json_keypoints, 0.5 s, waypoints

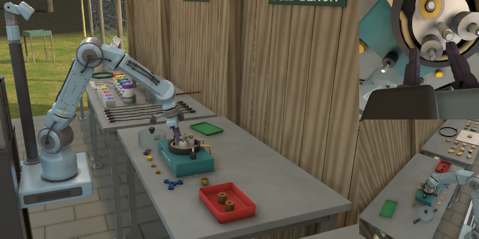R 552 -161 109, 25 -11 -96, -40 -92 0, 36. Base. Camera 103 -1548 671, 30 90 -32, 95 -32 -1
{"arm": {"points": [521.4, -147.2, 224.8, 562.8, -135.1, 109.4, 540.6, -186.2, 109.5]}, "base": [0.0, 0.0, 0.000]}

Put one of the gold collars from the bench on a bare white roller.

{"arm": {"points": [491.6, -154.2, 257.8, 531.3, -145.3, 142.5, 513.2, -188.3, 142.4]}}
